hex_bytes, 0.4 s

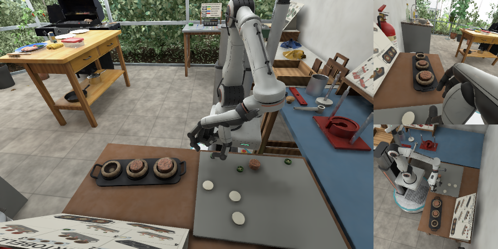R 53 489 428, -25 90 -36, -85 -2 53, 27, tips 23 33 155, 24 100 156, 9 62 105, -14 57 94, -30 56 85. Camera 580, -2 63 78, 100 3 0

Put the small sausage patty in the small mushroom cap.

5D942670B90B7FD5E5CDA800800800800800800800800800800800800800800800
